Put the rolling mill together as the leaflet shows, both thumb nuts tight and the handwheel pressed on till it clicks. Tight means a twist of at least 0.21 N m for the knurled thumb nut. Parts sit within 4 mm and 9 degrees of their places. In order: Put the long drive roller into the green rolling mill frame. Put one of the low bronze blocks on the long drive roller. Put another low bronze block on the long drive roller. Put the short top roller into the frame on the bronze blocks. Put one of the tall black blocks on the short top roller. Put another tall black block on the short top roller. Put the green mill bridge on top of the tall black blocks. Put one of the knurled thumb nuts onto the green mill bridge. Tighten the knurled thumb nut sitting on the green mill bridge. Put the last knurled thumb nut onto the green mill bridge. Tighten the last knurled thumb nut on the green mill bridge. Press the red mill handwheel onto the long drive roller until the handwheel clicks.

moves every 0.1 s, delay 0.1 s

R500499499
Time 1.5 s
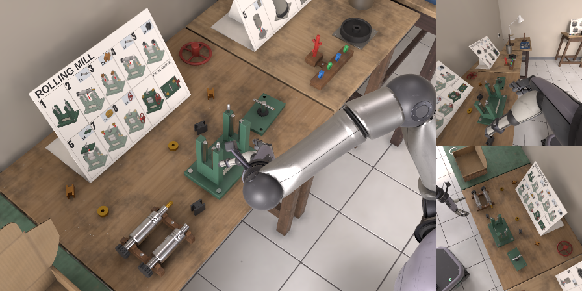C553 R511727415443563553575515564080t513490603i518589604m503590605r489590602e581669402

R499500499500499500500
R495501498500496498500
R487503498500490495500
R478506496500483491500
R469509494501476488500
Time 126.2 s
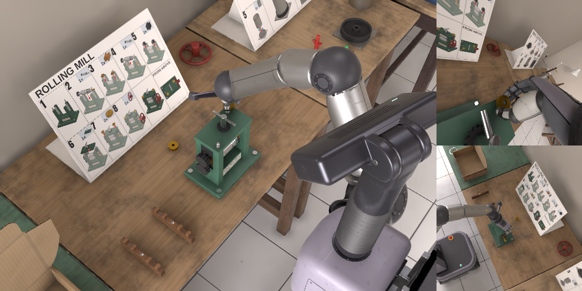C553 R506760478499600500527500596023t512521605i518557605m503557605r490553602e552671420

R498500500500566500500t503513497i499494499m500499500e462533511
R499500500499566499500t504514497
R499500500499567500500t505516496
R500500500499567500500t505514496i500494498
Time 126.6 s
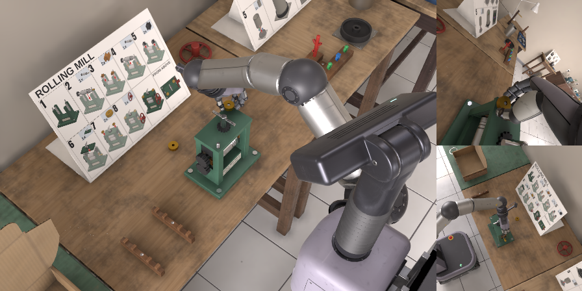C553 R506760479499600501593500537023t512521605i517556606m503557605r490553602e537684425

R500500499499563500500t503512497i500496498e487543528
R500500498499556500500t503510498i500496499
R500500498498543500500t503512497i500493498m501496498
R500500498498525500500t503518495i500490498m501494498
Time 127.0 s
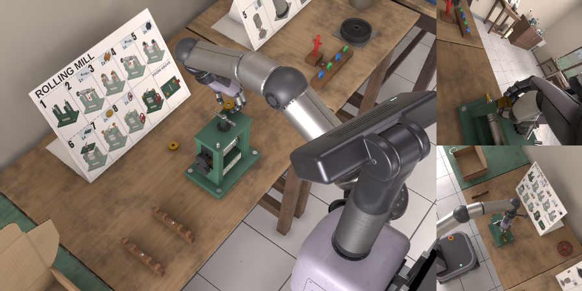C553 R507760479500600502596501474023t513522604i517557605m503559605r490553602e534695432

Ri500490497
R499500497499503500500t504519494i499489497m500492498r500499500
Rt504518494
Rt503517495
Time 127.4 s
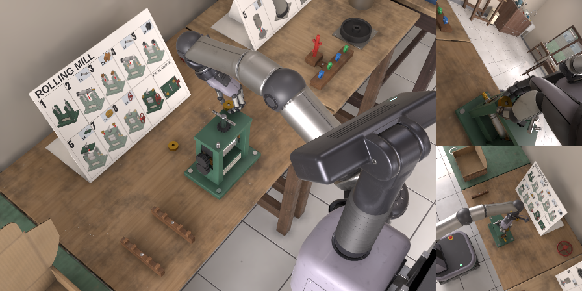C553 R507760479500600501591500459022t513523604i518557605m503559605r490552602e534699435

hold
Rt502515496i500491498m501494498
hold
R498500497t501514496
R498500497t500513496i500492498
hold
Rt500512497i499492498m500495498
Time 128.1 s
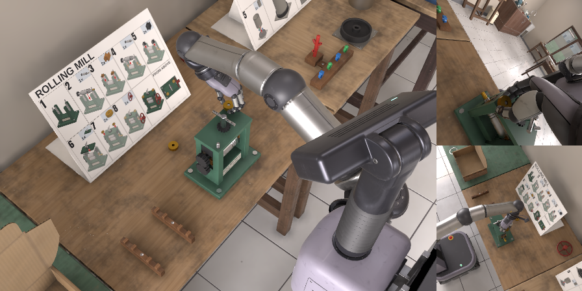C553 R507760479500600500591500459022t514523604i518557606m504558605r490552602e533700435

hold
Rt500513497i499491498
Rt500514496m500494498
R498500497500499500500t500507498i500496499m500497499
R498500497500498500500t500499500i500500499m500501500
R498500497500492500500t500498500i500502500m500502500r500502500
R499500497500483500500t500497500i500502500m500503500r500504500
R499500498500468500500t500496500i500503500m500503500r500505500
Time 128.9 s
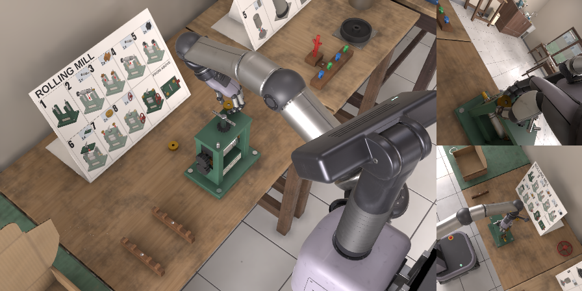C553 R506761479500600500593500464026t515521604i518560606m503560605r490553602e533698433

R499499498500453500500t500496500i500503500m500503500r500504500e505468479
R499498498500441500500m501500500
R499498498500436500500t499498500m500499500r500504500
R500498497501434500500m500499500r500506500e522459476
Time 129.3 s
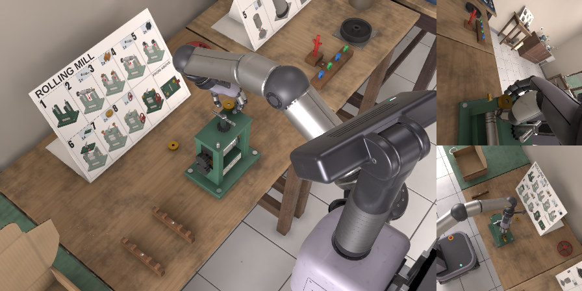C553 R506761479500600500599500512033t515518604i518563606m504563605r490557602e534690428

R500498497501434500500t499499500i499500500
R500499497500434500500t499499500
R500499497500434500500e538471492
R500499497500434500500
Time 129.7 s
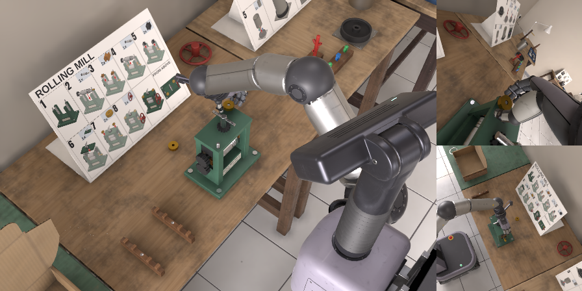C553 R506761478500600500550500586034t513516604i517563606m504562605r490563602e547673420

R500499497500434500500
R500500497500434500500e550490515
R500500497499434500500
R501500498499438500500
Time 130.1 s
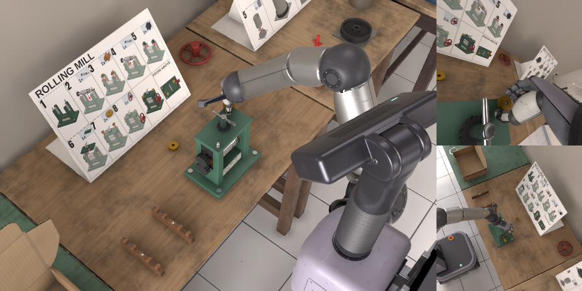C553 R506761478501600500471500596034t513516604i517563606m504562605r490563602e564669425

R501499499500444501500
R500499500501449501500
R500500499501450500500e570571553
R501500499500450500500
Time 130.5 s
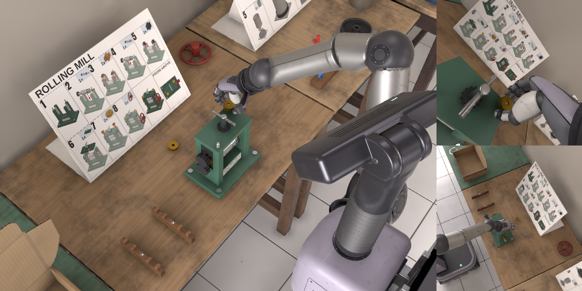C553 R506761477500600500421500561034t513516604i517563606m504562605r490563602e584678439

R502500501500448500500
R503499501500445500500
R502499500500441500500
R501499500500437501500
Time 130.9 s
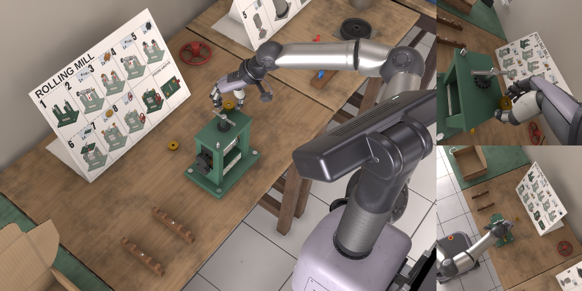C553 R507761478501600500400501493034t513516604i517563606m504562605r490563602e595704454

R499499500500436501500
R499499499500441501500
R498499499500451501500
R499499498500469501500
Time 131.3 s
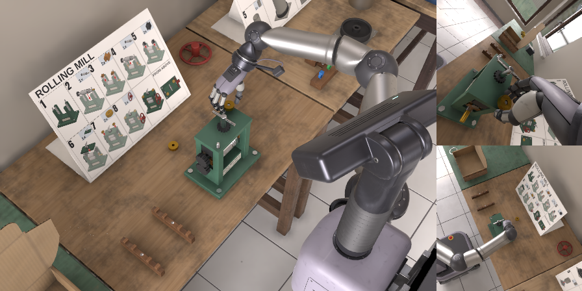C553 R507761478500600500426501433034t513516604i517563606m504562605r490563602e584707457

R500499498500485500500
hold
R501499499
hold
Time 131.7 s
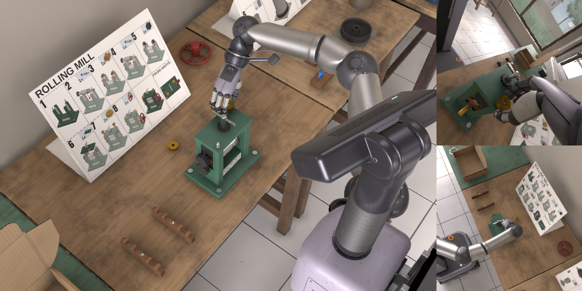C553 R507761478500600500447500415034t513516604i517563606m504562605r490563602e576708457

R500500499500501500500t499505500i500494500m500495500r500495500
R501499500500502500500
R501499500500505500500t500505500i500494500m500495500r500495500
R501498500500513500500t500501500i500498500m499500500r500495500
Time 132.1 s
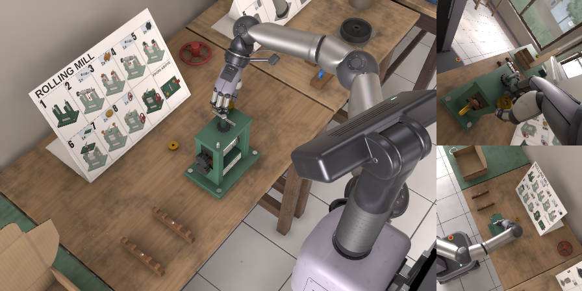C553 R507761478500600500446500416026t512519604i517559606m504558605r490559602e576708457

R501499499500523500500t501516496i500490497m500496498r500495500
R501499499501540500500t503529489i500482494m500492497e539500497
R500499499501554500500t504530487i499481493m501491497
R500499498500562500500t505531486i498478492m501488496r500497500
